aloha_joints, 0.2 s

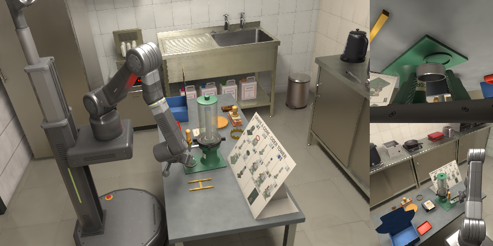R joints 46 60 94 62 53 -146, 430 -196 63, 46 54 -70, -76 65 -1, 49. Torso joints 465. Base. Camera 345 -1319 952, 7 85 -52, 99 -13 -8
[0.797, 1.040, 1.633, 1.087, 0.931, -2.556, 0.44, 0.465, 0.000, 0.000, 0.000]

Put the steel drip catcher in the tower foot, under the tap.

[0.742, 1.062, 1.665, 1.171, 0.885, -2.597, 0.36, 0.465, 0.000, 0.000, 0.000]
